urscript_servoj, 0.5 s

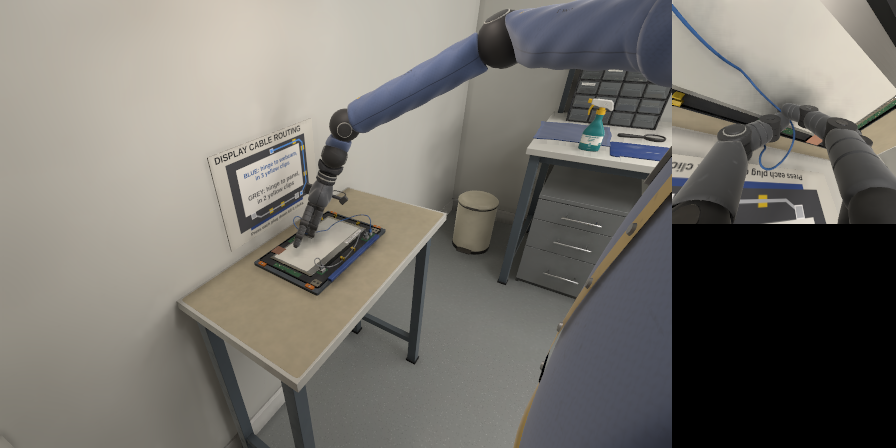R joints 87 41 -116 81 -40 9 6, 913 -266 862, 20 33 -92, -61 78 15, 32, tips 0 -4 177, 15 6 176, -15 97 175. Torso joints 829. Base. Camera 164 329 1468, 61 -59 -52, -72 -70 -5
servoj([1.5176, 0.7219, -2.0217, 1.4090, -0.7015, 0.1539, 0.1000])
rq_move(201)
set_thumb([0.000, -0.004, 0.177])
set_index([0.015, 0.006, 0.176])
set_middle([-0.015, 0.097, 0.175])
set_torso([0.829])
set_base([0.000, 0.000, 0.0000])

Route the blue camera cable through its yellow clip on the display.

servoj([1.5319, 0.7311, -2.0152, 1.4259, -0.7165, 0.1512, 0.1042])
rq_move(227)
set_thumb([0.000, 0.001, 0.175])
set_index([0.015, 0.005, 0.175])
set_base([0.000, 0.000, -0.0003])
